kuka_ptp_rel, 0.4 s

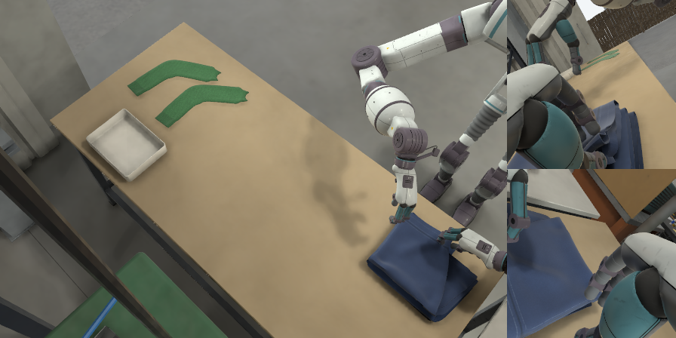R joints 75 41 -50 112 48 -67 14, 750 -90 154, 18 0 -98, 76 64 14, 40, tips 21 27 153, 30 88 155, 6 89 154. L joints 57 40 -32 97 102 -65 -55, 687 106 83, 1 -46 -89, -18 87 -46, 23, tips 22 -37 153, 30 -80 154, 6 -81 154. Torso joints 452. Base. Camera 1550 57 1677, -34 -35 -88, -69 72 -2

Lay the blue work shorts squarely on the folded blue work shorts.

R: GRIP(40.2)
L: GRIP(17.1)
L: SET_thumb({thumb_x 0.7, thumb_y -10.3, thumb_z -1.9})
L: SET_index({index_x 0.0, index_y 7.7, index_z -1.8})
L: SET_middle({middle_x 0.0, middle_y 4.0, middle_z -0.8})
